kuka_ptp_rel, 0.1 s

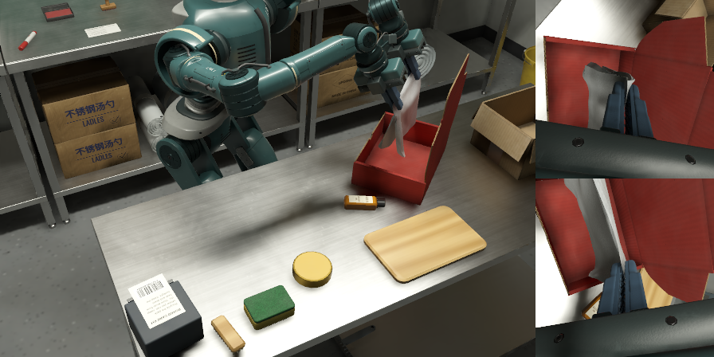R joints 108 33 -90 95 -91 71 -28, 552 -65 247, 45 28 -85, 89 -1 46, 3. L joints 131 16 -121 91 -81 75 156, 546 99 244, 46 21 -86, 89 -7 45, 4. Torso joints 380. Base. Camera 827 -1218 994, -36 66 -65, 88 48 0

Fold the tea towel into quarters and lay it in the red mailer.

R: GRIP(5.2)
L: GRIP(5.7)
SET_base({forward 0.0, left 0.0, turn_left 0.50})
